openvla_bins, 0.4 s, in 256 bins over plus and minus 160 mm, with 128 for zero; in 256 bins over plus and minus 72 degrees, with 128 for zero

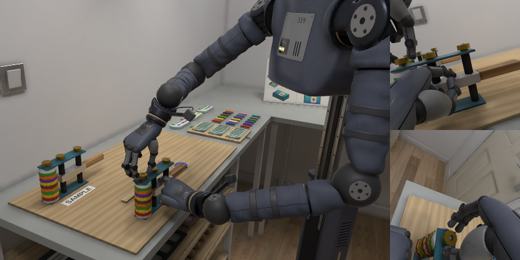R -142 115 899, -5 93 36, -71 22 -67, 30, tips 14 24 125, 24 69 125, 6 69 126, -10 40 61, -22 39 55. L -66 200 980, -26 45 85, 75 65 -11, 0, tips 33 -78 94, 29 -110 121, 6 -40 64, -10 -37 59, -22 -38 54. Camera 1423, 4 -94 -35

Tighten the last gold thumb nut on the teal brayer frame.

128 128 128 131 65 105 81 128 128 128 128 128 128 128 128 128 128 128 129 129 128 129 128 128 128 128 128 128 0 128 128 128 128 128 128 128 128 128 128 128 128 128 128 128
